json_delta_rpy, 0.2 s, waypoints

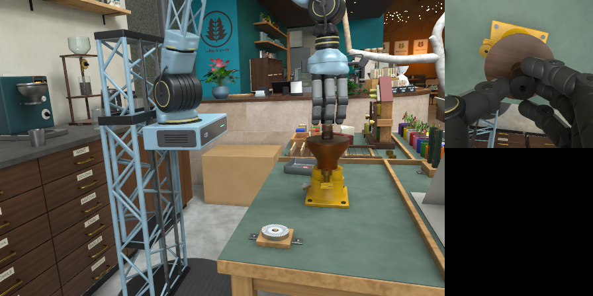R 565 -189 225, 0 -5 -100, 12 -99 5, 27, tips 0 -22 175, 30 11 174, 0 28 178, -30 11 174. Camera 544 -1109 349, -28 94 -21, 96 27 -6

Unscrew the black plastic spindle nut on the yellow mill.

{"arm": {"position": {"x": -1.6, "y": -1.3, "z": 1.2}, "rotation": {"roll": 0.4, "pitch": -0.1, "yaw": 39.1}, "grip": 0.08, "thumb": {"thumb_x": 0.0, "thumb_y": 14.4, "thumb_z": -4.8}, "index": {"index_x": 0.0, "index_y": 2.9, "index_z": 1.0}, "middle": {"middle_x": 0.0, "middle_y": -16.6, "middle_z": -3.9}, "ring": {"ring_x": 0.0, "ring_y": 1.0, "ring_z": 0.0}}}
